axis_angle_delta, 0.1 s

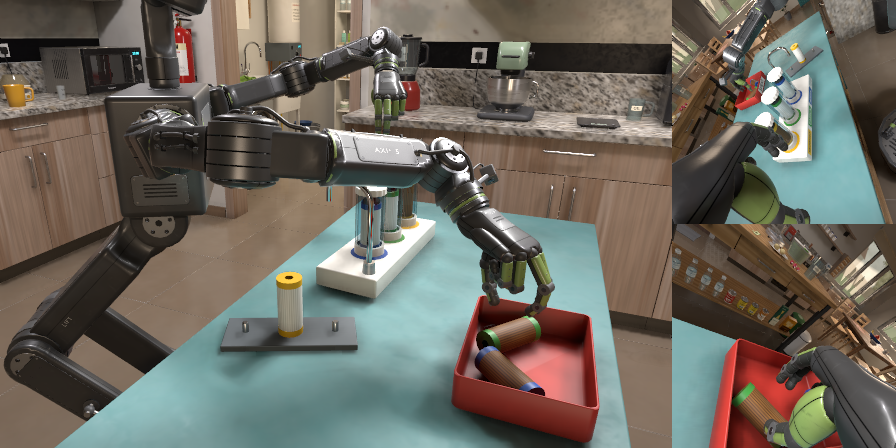R 565 -541 78, 7 -17 -98, 55 -81 18, 45, tips 15 17 124, 24 77 126, 7 76 125, -10 40 61, -22 40 55. L 505 69 218, -1 -1 -100, 13 99 -1, 74, tips 15 -2 124, 23 -91 126, 6 -92 125, -10 -40 66, -21 -39 60. Base. Camera 221 -1132 432, 14 93 -35, 99 -14 1

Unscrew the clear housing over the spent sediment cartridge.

right position: -0.7 1.2 2.2; rotation: 0.06 0.12 0.99 12.4; gripper: 4.4; thumb: 0.0 0.1 0.0; index: 0.0 0.0 0.0; middle: 0.0 0.0 0.0; ring: 0.0 0.0 0.2; little: 0.1 0.0 0.3
left position: 0.0 0.0 0.0; gripper: 7.4; thumb: 0.1 0.0 0.0; index: 0.0 0.0 0.0; middle: 0.0 -0.1 0.0; ring: 0.0 0.0 0.0; little: 0.0 0.0 0.0
base: 0.0 0.0 0.0
